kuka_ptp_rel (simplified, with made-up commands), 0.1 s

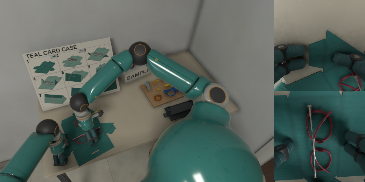R joints 136 27 -104 85 -66 66 99, 477 79 19, -2 2 -100, -93 36 3, 83, tips 0 -51 145, 12 49 146, -12 49 146. L joints 117 74 -94 110 -84 70 9, 501 205 1, 3 -5 -100, 63 -78 6, 40, tips 0 29 130, 12 -28 130, -12 -28 130. Torso joints 363. Base. Camera 53 318 852, 37 -54 -76, -80 -60 3

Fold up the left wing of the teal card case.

R: PTP_REL {A1 -0.30, A2 -0.08, A3 -0.17, A4 0.02, A5 -0.24, A6 -0.28, A7 0.05}
R: GRIP(83.1)
L: PTP_REL {A1 -0.03, A2 -0.05, A3 0.00, A4 -0.15, A5 0.05, A6 -0.01, A7 -0.12}
L: GRIP(40.2)
